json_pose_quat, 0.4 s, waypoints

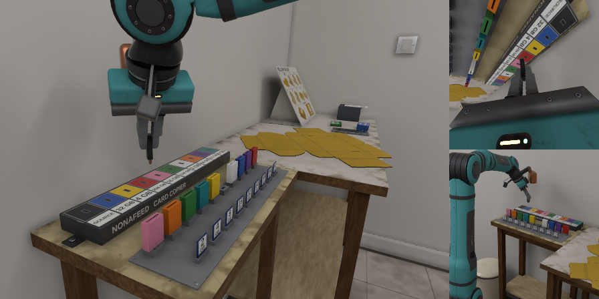R 719 131 135, 38 -33 -86, 65 76 -1, 8. Camera 415 482 258, 41 -87 -29, -90 -44 4
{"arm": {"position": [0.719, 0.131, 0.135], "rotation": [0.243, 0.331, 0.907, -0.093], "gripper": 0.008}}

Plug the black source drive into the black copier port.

{"arm": {"position": [0.767, 0.211, 0.123], "rotation": [0.257, 0.122, 0.958, -0.034], "gripper": 0.000}}
